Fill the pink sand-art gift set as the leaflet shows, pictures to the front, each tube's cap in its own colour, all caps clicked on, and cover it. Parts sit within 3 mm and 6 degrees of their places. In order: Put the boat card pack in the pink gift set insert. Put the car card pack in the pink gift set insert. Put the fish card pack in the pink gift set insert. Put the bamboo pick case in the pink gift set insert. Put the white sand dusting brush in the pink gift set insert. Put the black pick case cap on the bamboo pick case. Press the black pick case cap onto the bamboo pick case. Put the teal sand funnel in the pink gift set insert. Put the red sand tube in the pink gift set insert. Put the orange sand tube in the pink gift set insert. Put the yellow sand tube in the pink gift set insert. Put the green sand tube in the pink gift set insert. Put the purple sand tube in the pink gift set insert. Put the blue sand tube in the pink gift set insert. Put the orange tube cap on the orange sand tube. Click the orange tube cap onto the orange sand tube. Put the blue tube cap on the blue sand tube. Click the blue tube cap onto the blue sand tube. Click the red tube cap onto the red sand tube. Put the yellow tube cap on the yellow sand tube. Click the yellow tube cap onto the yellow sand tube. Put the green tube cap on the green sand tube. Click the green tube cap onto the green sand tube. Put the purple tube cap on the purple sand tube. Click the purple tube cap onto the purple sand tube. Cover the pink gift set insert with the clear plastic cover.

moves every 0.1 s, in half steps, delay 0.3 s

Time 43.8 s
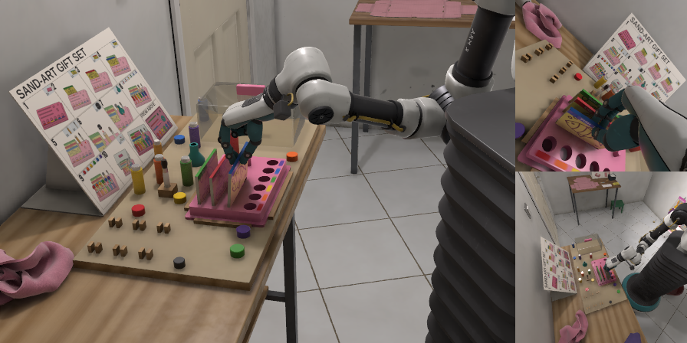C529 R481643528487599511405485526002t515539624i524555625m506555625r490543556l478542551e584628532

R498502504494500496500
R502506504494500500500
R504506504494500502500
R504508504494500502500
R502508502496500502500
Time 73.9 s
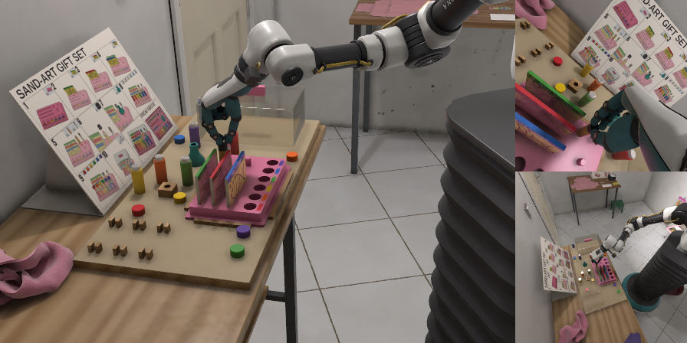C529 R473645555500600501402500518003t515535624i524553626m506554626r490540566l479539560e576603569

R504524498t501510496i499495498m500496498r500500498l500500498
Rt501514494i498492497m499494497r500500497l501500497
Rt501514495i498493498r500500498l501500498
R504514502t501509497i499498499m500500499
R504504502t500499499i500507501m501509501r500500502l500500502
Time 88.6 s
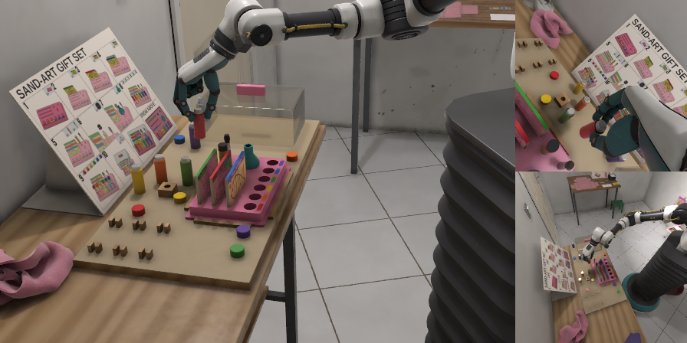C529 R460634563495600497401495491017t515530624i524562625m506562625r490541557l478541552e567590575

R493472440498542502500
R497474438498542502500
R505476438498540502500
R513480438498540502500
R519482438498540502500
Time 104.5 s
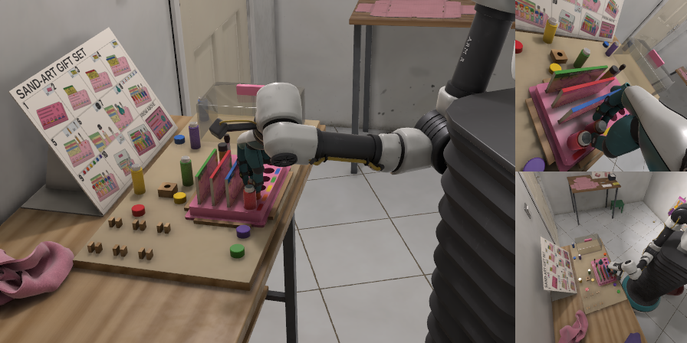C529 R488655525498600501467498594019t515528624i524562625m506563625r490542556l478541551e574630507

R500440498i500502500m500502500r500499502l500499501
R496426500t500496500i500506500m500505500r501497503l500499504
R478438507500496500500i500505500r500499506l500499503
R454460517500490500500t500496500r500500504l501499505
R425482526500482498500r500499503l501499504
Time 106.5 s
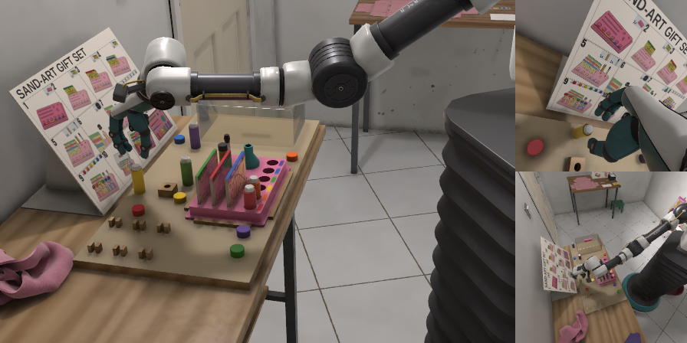C529 R428645546501600500419501558037t515521624i524572625m506572625r490540566l478539560e528599520

hold
hold
R502508498
R504520500
R504536500
R504542500t500501500
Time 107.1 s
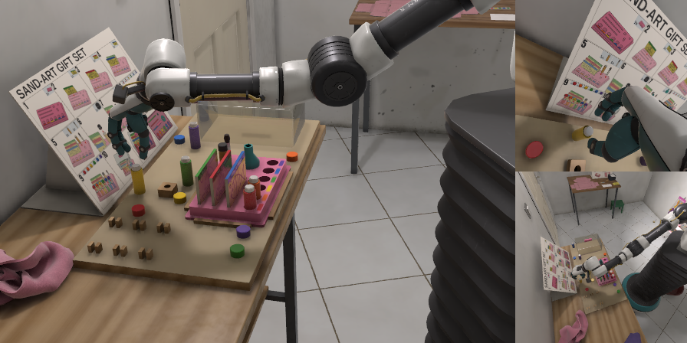C529 R428646547500600500419500558037t515521624i524572625m506572625r490540566l478539560e528599519

R504538498t501505499i500497499m500498499l501500499
R504528498t500505500i500495500m500495500l501500500
R504514498
R502502498500502502500t500503500i500496500m500496500
Rt500503500i500495500m500495500
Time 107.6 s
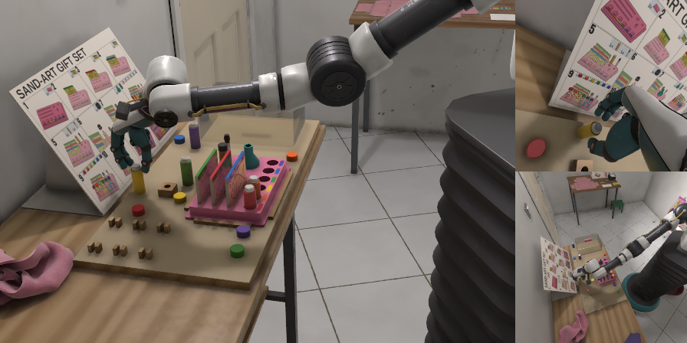C529 R428655547500600500419500558035t515522624i524572625m506572625r490540566l479539560e527598518

Rt500503500i500495500m500495500
Rt500503500i500496500m500495500
Rt500504500i500495500m500495500
Rt500499500i500495500m500498500
Rt500502499i499499499
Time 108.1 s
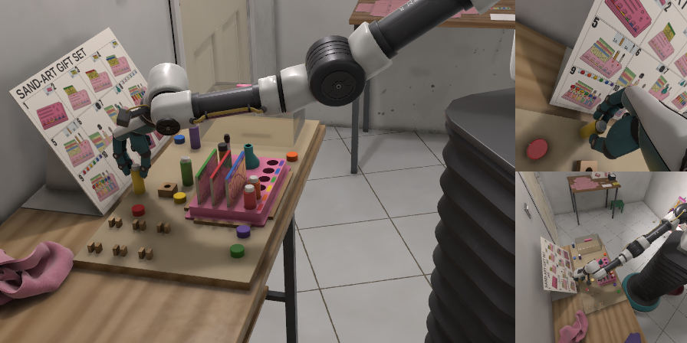C529 R427657547500600500419500559021t515528624i524564625m506564625r490540566l479539560e527598518

R504496498t501508498i499499499m500498498r500501499l500500499
R508488498t501511498i499499499m500497498r500500497l500500497
R514474496t501509498i500497499
R526458495500504500500i499496499m500496499r500500497l501500497
R544446491500510502500i499495499r500500497
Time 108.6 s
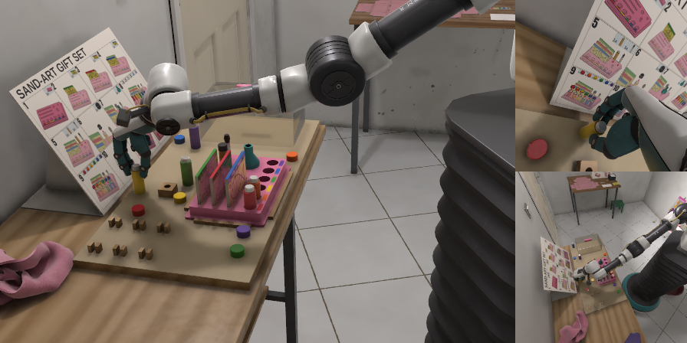C529 R427657547500600500419500559019t515528624i524562625m506562625r490540565l479539559e527598518

R560440487500516504500l501501498
R576438484500520506500t500509498i499494498m500495498r500500497l500500498
R586436482500524506500t500510497l500500498
R594436482500526506500m500495498r500501497l500500498
R596440480500526504500t501511497l500501498
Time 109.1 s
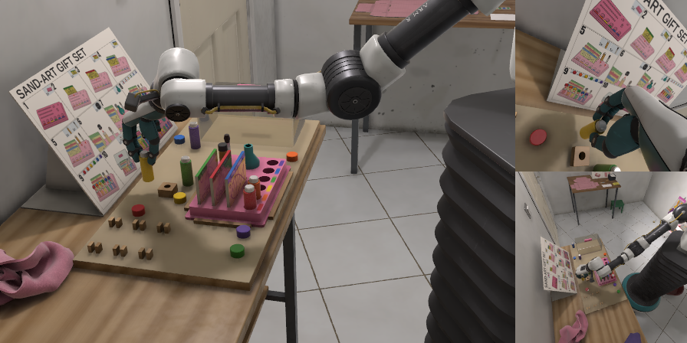C529 R433649546498600500422499562018t515529624i523562625m506562625r490540561l479539556e536607521

R599446478500526504500
R601452478500526506500
R605460478500526506500r499501499l500501499
R609466477500526504500
R609482477500526504500
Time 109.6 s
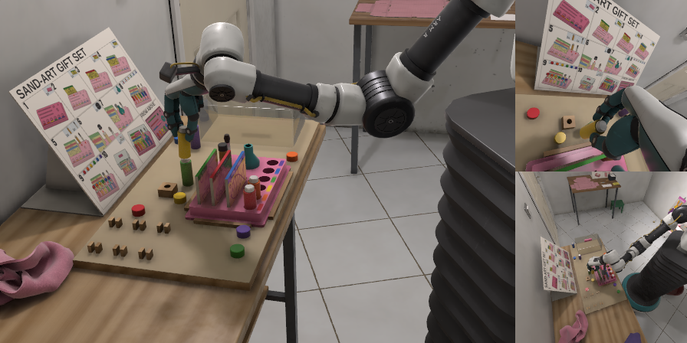C529 R457633541492600501438494578017t515529624i523561625m506561625r490541557l479540552e551618524

R607502476500526506500r500502499
R592538480500526506500
R570566486500522504500
R540582491500514502500
R516582494500508500500
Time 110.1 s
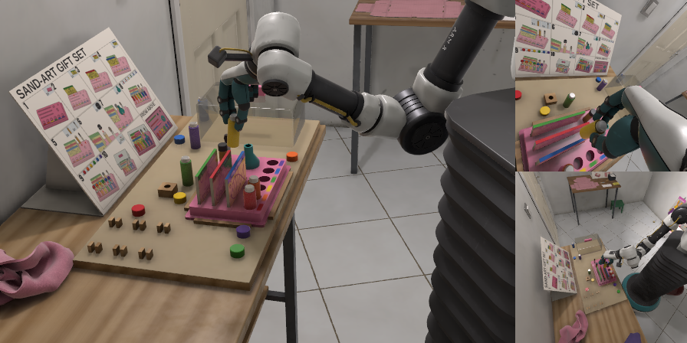C529 R480627536487599503455491589017t515529624i523561625m506561625r490542556l478541551e567626520

R504568496
R500546498
R500522498
hold
hold
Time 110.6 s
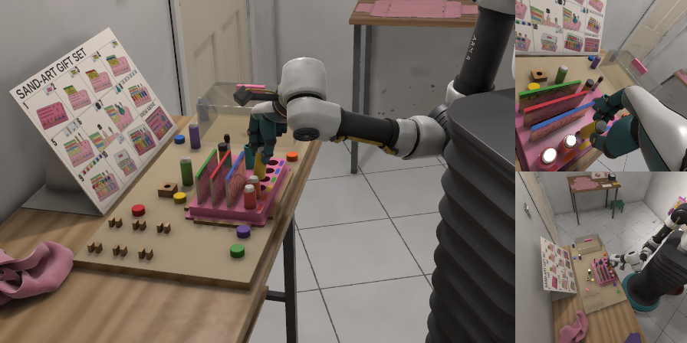C529 R493646534485599505468490594017t515529624i523561625m506561625r490543556l478541551e582631516

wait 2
R498498498500500502500
hold
R498502496500500502500
R500502496
R502502496
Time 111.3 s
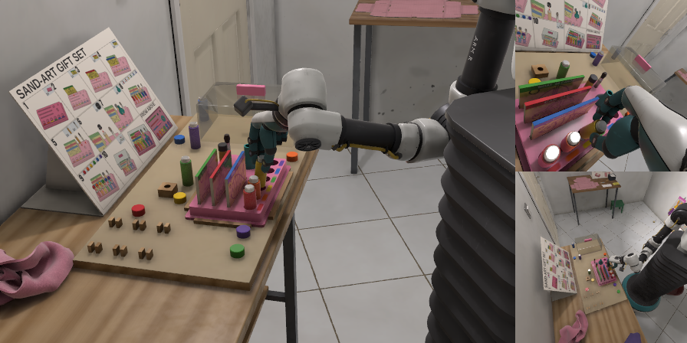C529 R493649534485599505468491594017t515529624i523561625m506561625r490543556l478541551e583631516

R504500498
R504500498
R504500498
R504500496
R500500498498500498500
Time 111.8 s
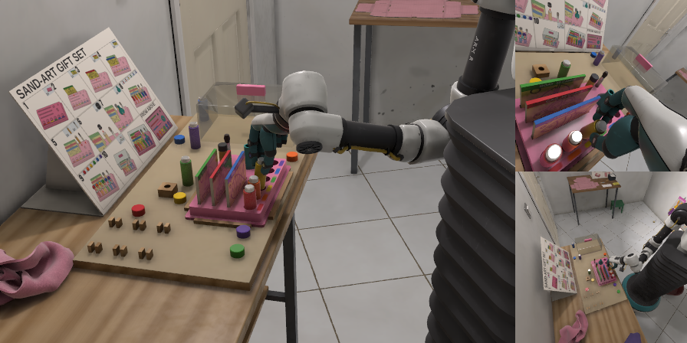C529 R492650534484599505468490594017t515529624i523561625m506561625r490543556l478541551e584631516

R496500500498500492500
R492502502496500486500
R488502500494500482500
R488504500496500484500
R490504500496500486500
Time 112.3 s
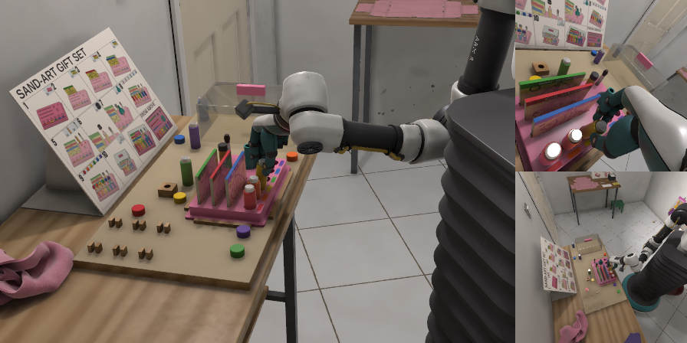C529 R493651534485599504468491594017t515529624i523561625m506561625r490543556l478541551e584631516

R496508500498500490500
R498508500
R500508498
R500508498
R502506498
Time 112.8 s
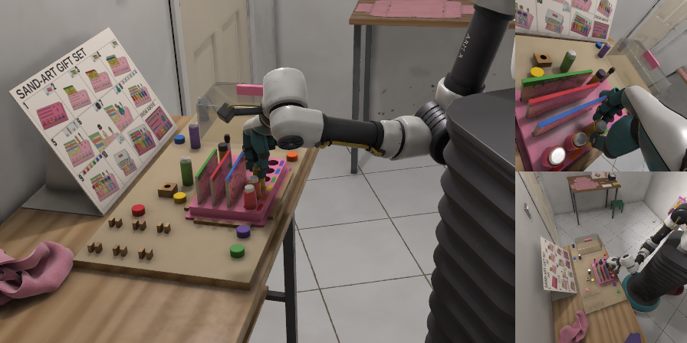C529 R491653534498600500467499594017t515529624i523561625m506561625r490543556l478541551e576629517

R502504498
hold
hold
hold
Rt500505499i500498500m500497499
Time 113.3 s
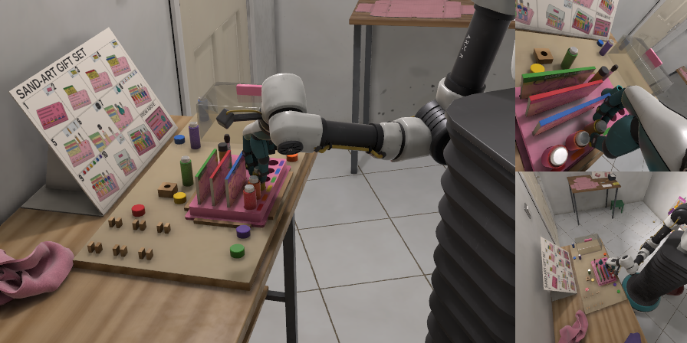C529 R491655534499600500467499594017t515529624i523561625m506561625r490543556l478541551e577630517

Rt501500500i500499500m500499500
Rt500498500i500502500m500502500
R500494498t500496500i500504500m500505500
R500482498i500505500
R500462498i500504500m500504500
R498434500500498500500i500503500m500503500r500499502l500499504
R490414504500496500500t500496500i500506500m500506500r500498506l500499503
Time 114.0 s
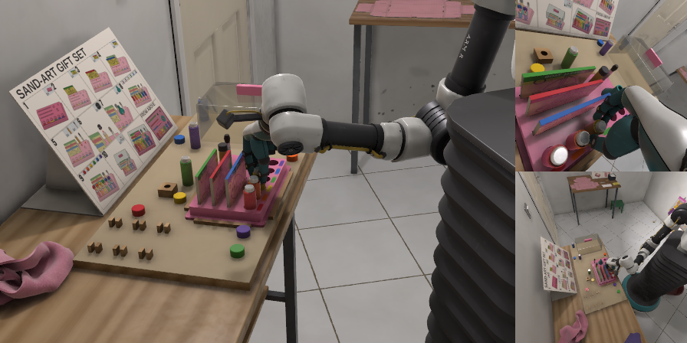C529 R491655534499600500467499594022t515527624i524564625m506564625r490543556l478541551e577630517

R468414515500490500500r500499504l501498506
R441428527500486500500r500497504l501499504
R419458538500482498500r500498504l501499504
R409486542500482498500
R407506544500482500500
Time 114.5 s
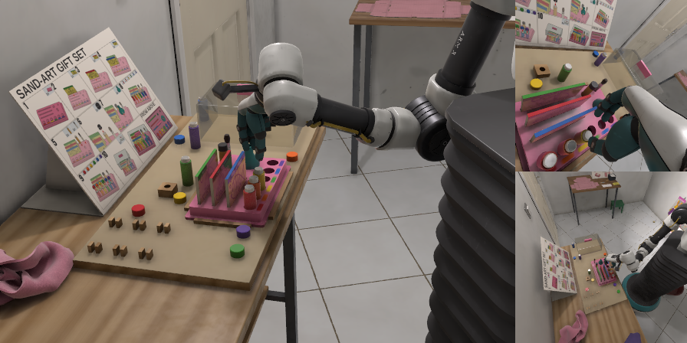C529 R489642535498600500465499594033t515523624i524571625m506571625r490541560l478540554e569627520

R407520544500482500500r500501502l500500501
R411530542500482500500
R421536538500484500500
R443534527500490502500
R464528515
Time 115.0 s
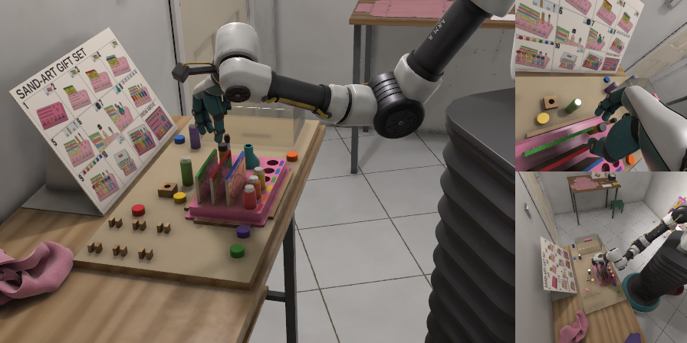C529 R466638546500600500450500587037t515521624i524573625m506573625r490539565l479539559e553619528

R484516506
hold
hold
hold
hold
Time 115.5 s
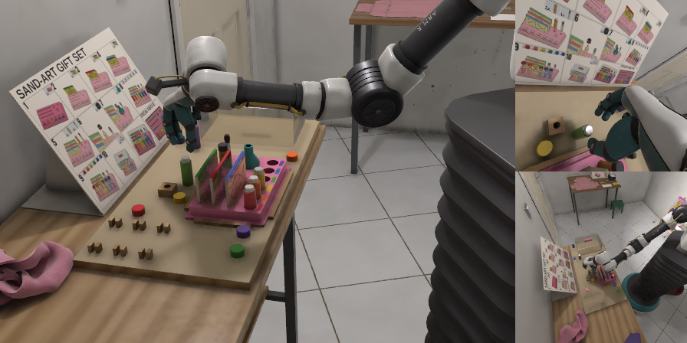C529 R452645553501600499444501583037t515521624i524573625m506573625r490540566l479539560e545614528

R502508500502498500500
R504522500
R504536500
R504540498t500503500i500497500m500497500
R504538498t500504500i500498500l500500499
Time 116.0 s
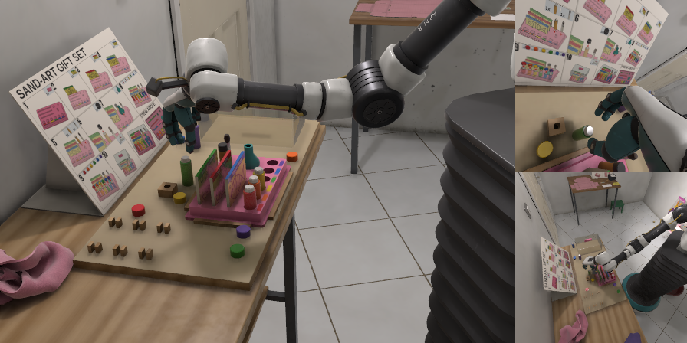C529 R452646553500600500444500583037t515521624i524573625m506573625r490540566l479539560e546614528

R504530498i500495500m500495500l501500500
R502516500t500504500i500495500m500495500
Ri500495500m500495500
Rt500503500i500495500m500495500
Rt500503500i500495500m500495500
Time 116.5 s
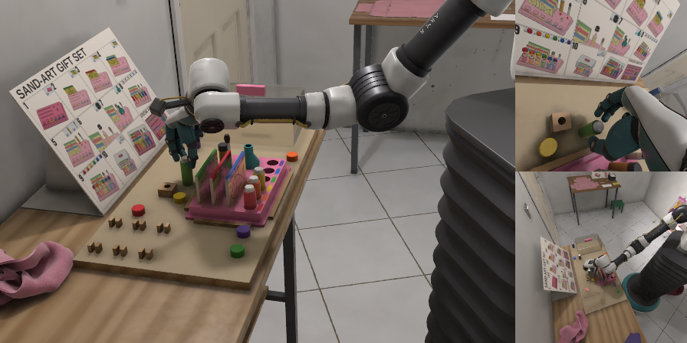C529 R453656553501600500443500582030t515524624i524570625m506569625r490540566l479539559e547616527

Rt500504500i500495500m500495500
Rt500499500i500494500m500494500
Rt500503499i500498499m500498499
Rt501508498i499498499m500498498r500500498l500500498
Rt501514497i499498499m500497498r500500497l500500497
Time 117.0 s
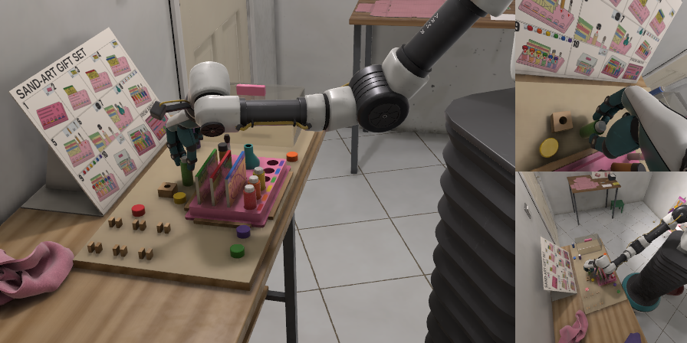C529 R453657553500600500443500582019t515528624i524562626m506562626r490540566l479539560e547616527

Ri499496498m500496498r500500497
Ri499494498m500494498r500500497l501500497
R504496498i499493498r500500497
Rr500500497l501501498
Rr500500497l500500498
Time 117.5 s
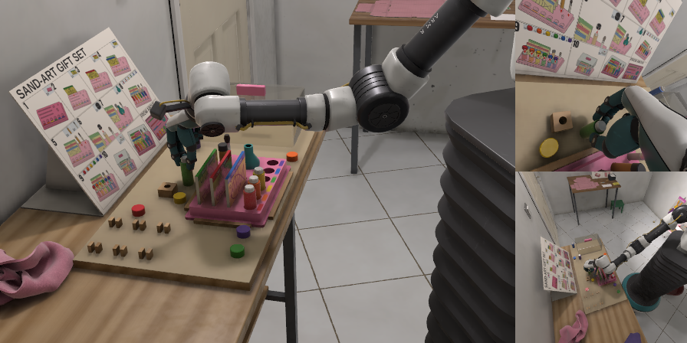C529 R453657553500600500443500582017t515529624i524562626m506561625r490540563l479539557e547616527

hold
Rr500501498l500500498
hold
R504486498
R504472498r499501499l500501499
R508448498500502502500
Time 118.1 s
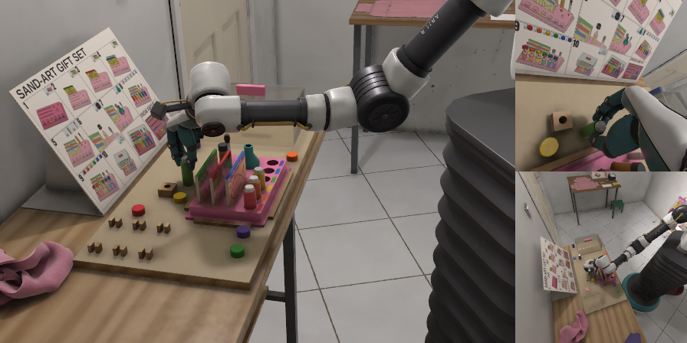C529 R453657553500600500443500582017t515529624i524561625m507561625r491540558l479539553e548616527

R514420494502500506500
R528404491502500506500r500501499l500501499
R544398487502500506500
R560406485502500506500
R572416482502500506500
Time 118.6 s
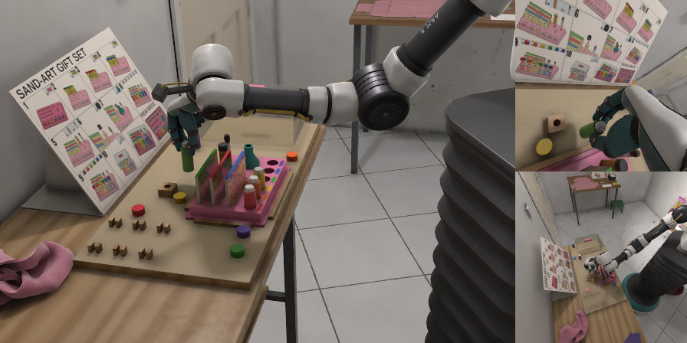C529 R454646552498600501443498582017t515529624i524561625m507561625r490541557l479540552e548616529

R585434478502500506500
R597450474502500506500
R603478472502500506500
R603506472502502506500
R593540476502502504500
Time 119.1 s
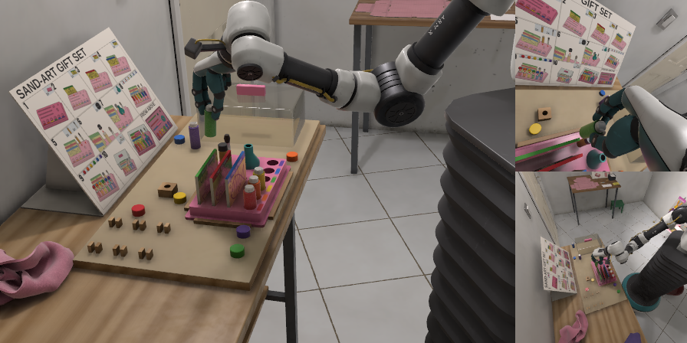C529 R471626548492600503444493582017t515529624i524561625m507561625r490542556l478541551e557618536

R574568480502500504500
R550586485502500504500
R528590491500500504500
R512576494
R504556496
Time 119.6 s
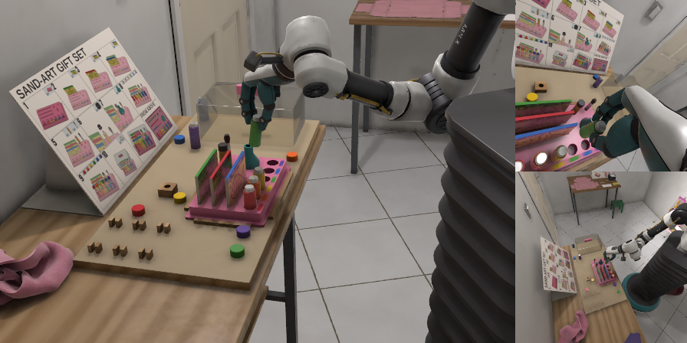C529 R491631544487599505445489583017t515529624i524561625m507561625r490542556l478541551e579625539

R500534496
R500514498
hold
hold
hold
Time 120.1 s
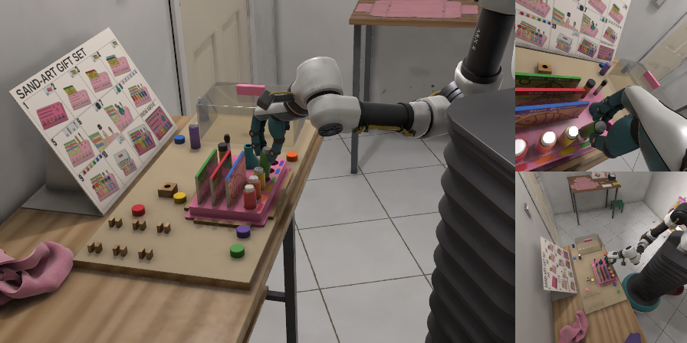C529 R495649542485599504445488583017t515529624i524561625m507561625r490542556l478541551e592627535

hold
hold
R498498498
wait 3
R498498496
R498502496
R498504496
R500504496
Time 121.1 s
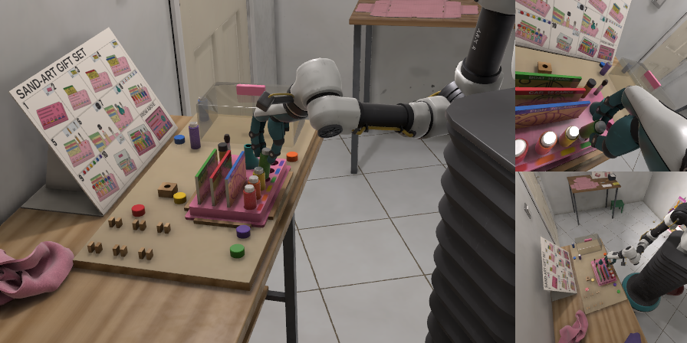C529 R495649543485599504445488583017t515529624i524561625m507561625r490542556l478541551e592627535

R502502496
R504500496
R504500496
hold
R500500498500500498500
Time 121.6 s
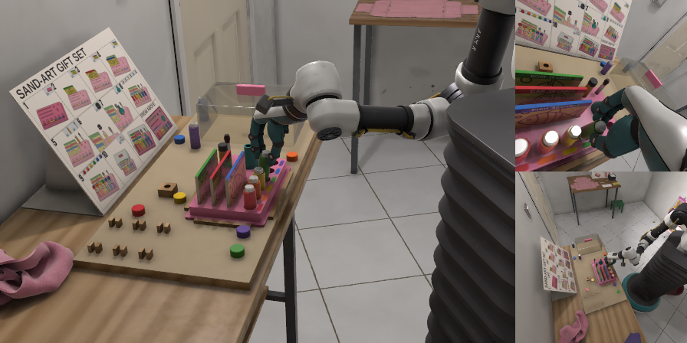C529 R494650542485599504445488583017t515529624i524561625m507561625r490542556l478541551e592628534

R496500500498500492500
R490502500496500486500
R488504502496500484500
R488504502496500484500
R492504500496500486500
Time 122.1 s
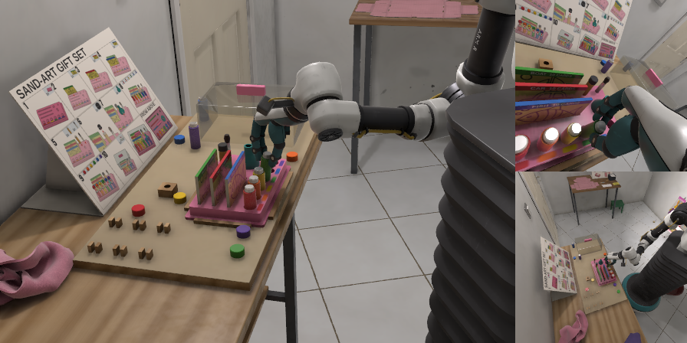C529 R495651542487599504445490583017t515529624i524561625m507561625r490542556l478541551e591628534

R494506500496500490500
R498508498
R500510498
R500510498
R500508498
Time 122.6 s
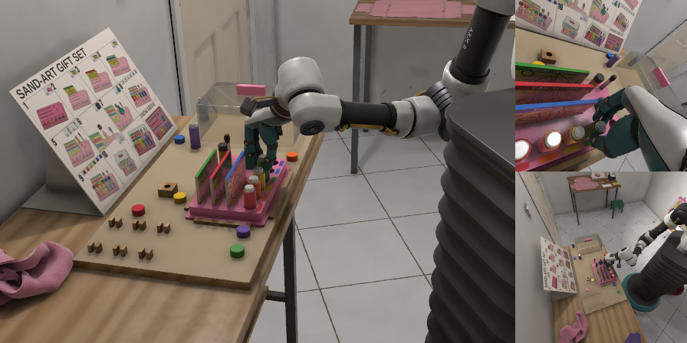C529 R493653543499600500444499583017t515529624i524561625m507561625r490542556l478541551e584627535

hold
hold
Rt501509498i499496499m499496498r500501500
Rt500503500i500499500m500498500
Rt500499500i500501500m500501500r500499500
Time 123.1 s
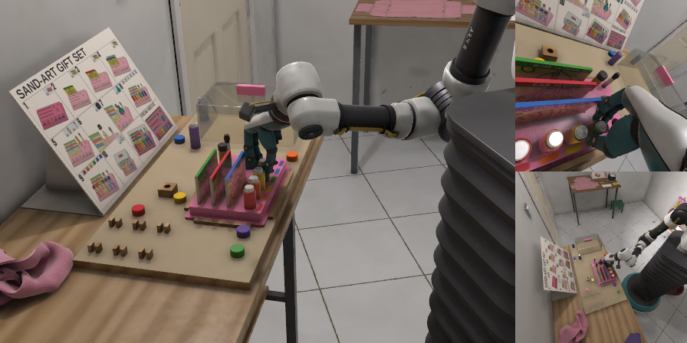C529 R493655543500600500444500583017t515529624i524561625m507561625r490542556l478541551e584627534

R500496498t500497500i500503500m501503500r500499500
R500484498t500495500i500505500m500505500
R500464498t500495500i500507500m500508500r500500503l500500503
R500436498t500499500i500504500m500505500r500499504l500499503
R500418498r500499507l501498506
R500424498l500499503
